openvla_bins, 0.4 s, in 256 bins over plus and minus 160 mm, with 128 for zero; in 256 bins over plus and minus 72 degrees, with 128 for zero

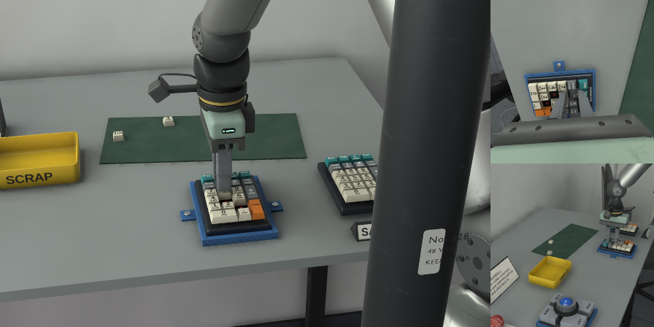R -34 20 1134, -1 86 51, -19 -50 84, 22. Camera 647, 0 -86 -51

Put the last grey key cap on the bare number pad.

129 128 126 128 128 128 50
